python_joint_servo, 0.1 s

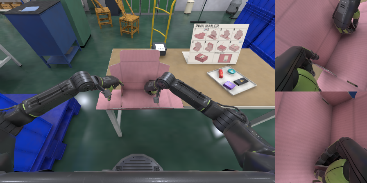R joints 46 28 -58 92 42 -67 -18, 527 -96 817, 21 -29 -93, 46 87 -17, 1, tips 15 38 124, 20 51 122, 4 55 124, -12 56 121, -27 55 109. L joints 48 49 -58 116 48 -59 26, 475 123 906, 9 -7 -99, -81 58 -11, 72, tips 15 13 123, 15 -106 124, 6 -43 74, -10 -40 66, -21 -39 60. Torso joints 431. Base. Head 0 52. Camera 95 1 1393, 62 0 -79, 0 -100 0
right.servo_j([0.801, 0.491, -1.014, 1.613, 0.736, -1.164, -0.306])
right.gripper.move(0.001)
right.move_thumb(0.015, 0.038, 0.124)
right.move_index(0.020, 0.051, 0.122)
right.move_middle(0.004, 0.055, 0.124)
right.move_ring(-0.012, 0.056, 0.121)
right.move_little(-0.027, 0.055, 0.109)
left.servo_j([0.840, 0.847, -1.017, 2.027, 0.840, -1.034, 0.451])
left.gripper.move(0.072)
left.move_thumb(0.015, 0.013, 0.123)
left.move_index(0.015, -0.106, 0.124)
left.move_middle(0.006, -0.043, 0.074)
left.move_ring(-0.010, -0.040, 0.066)
left.move_little(-0.021, -0.039, 0.060)
torso.move(0.431)
base.move(0.000, 0.000, 0.000)
head.move(-0.002, 0.908)

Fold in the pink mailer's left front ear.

right.servo_j([0.790, 0.489, -1.025, 1.586, 0.737, -1.156, -0.319])
right.gripper.move(0.000)
right.move_thumb(0.016, 0.048, 0.120)
right.move_index(0.021, 0.052, 0.123)
right.move_middle(0.004, 0.056, 0.124)
right.move_little(-0.028, 0.055, 0.109)
left.servo_j([0.817, 0.929, -0.999, 2.147, 0.833, -1.160, 0.578])
left.move_index(0.016, -0.106, 0.123)
left.move_middle(0.006, -0.044, 0.074)
left.move_ring(-0.010, -0.040, 0.067)
left.move_little(-0.022, -0.039, 0.060)
head.move(0.001, 0.907)
